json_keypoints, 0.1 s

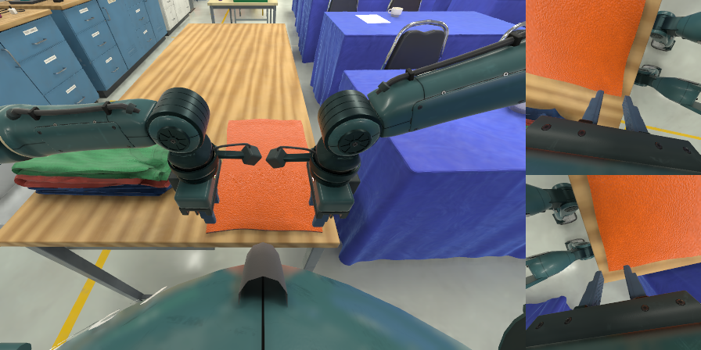R 333 -105 868, 4 -2 -100, 100 0 4, 36. L 338 101 869, 5 1 -100, -100 1 -5, 35. Base. Head 0 48. Camera 108 0 1223, 67 0 -74, 0 -100 0
{"right": {"points": [327.2, -103.0, 987.5, 304.4, -105.6, 866.4, 360.7, -105.3, 868.9]}, "left": {"points": [332.2, 100.1, 988.4, 310.8, 101.3, 867.2, 365.6, 100.8, 869.9]}, "base": [0.0, 0.0, 0.000], "head": [0.000, 0.839]}

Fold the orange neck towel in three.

{"right": {"points": [324.2, -102.4, 962.5, 302.3, -104.7, 841.2, 358.6, -104.3, 844.2]}, "left": {"points": [330.1, 100.2, 963.3, 309.7, 101.2, 842.0, 364.5, 100.9, 845.2]}, "base": [-0.3, -0.1, 0.000]}
